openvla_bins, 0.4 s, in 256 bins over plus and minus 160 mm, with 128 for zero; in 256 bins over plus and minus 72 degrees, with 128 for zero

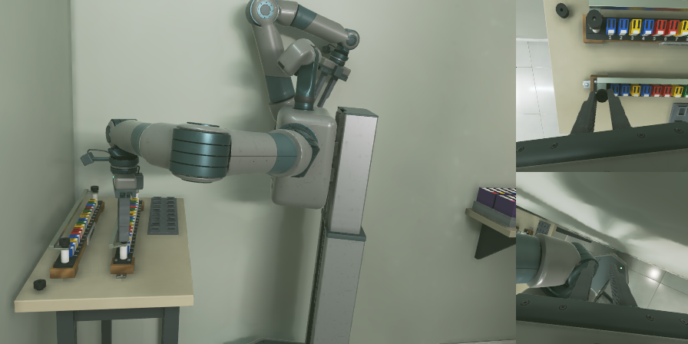R 227 -268 1628, -40 86 31, 84 21 50, 30. L -343 158 1069, -9 97 25, -36 -26 90, 23. Base. Camera 545, 9 -96 -25

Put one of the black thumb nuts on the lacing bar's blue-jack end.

128 128 128 128 128 128 61 128 128 128 121 212 150 1 128 128 128
